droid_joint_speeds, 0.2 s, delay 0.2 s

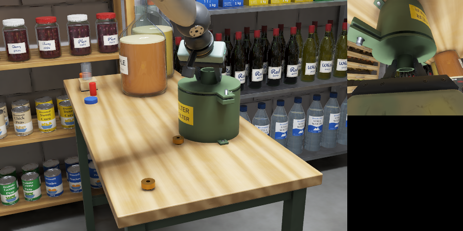R joints 23 54 40 89 8 19 -64, 709 149 159, 40 53 -75, -79 61 0, 44. Torso joints 492. Camera 271 -858 462, 30 89 -35, 94 -33 -2

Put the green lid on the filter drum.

[0.01, 0.00, 0.01, 0.01, 0.00, -0.01, -0.01, 0.69, 0.000]
